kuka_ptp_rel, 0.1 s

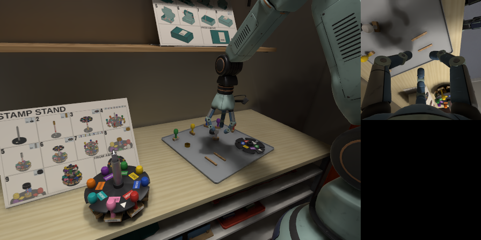R joints 15 19 113 3 43 -136, 421 -115 160, 0 1 -100, -48 88 1, 42, tips 0 -29 146, 25 14 146, -25 15 146. Torso joints 308. Base. Camera 21 451 493, 69 -60 -41, -65 -76 3

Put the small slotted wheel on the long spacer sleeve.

PTP_REL {A1 3.16, A2 0.99, A3 -0.20, A4 0.17, A5 -0.82, A6 -2.81}
GRIP(42.4)
